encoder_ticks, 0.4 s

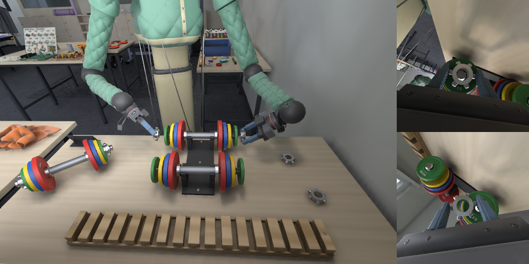R joints -18 30 -13 122 41 -35 97, 565 -188 903, 69 54 -48, -63 11 -77, 58. L joints 15 22 -16 88 76 -104 100, 656 182 874, -35 -69 -64, 93 -31 -17, 58. Torso joints 911. Base. Camera 1212 -159 1365, -78 19 -59, 26 96 -3
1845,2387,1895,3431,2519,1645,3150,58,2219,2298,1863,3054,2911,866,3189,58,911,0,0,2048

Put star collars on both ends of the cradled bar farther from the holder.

1810,2395,1870,3404,2587,1754,3114,48,2221,2297,1863,3052,2911,866,3188,48,911,0,0,2048
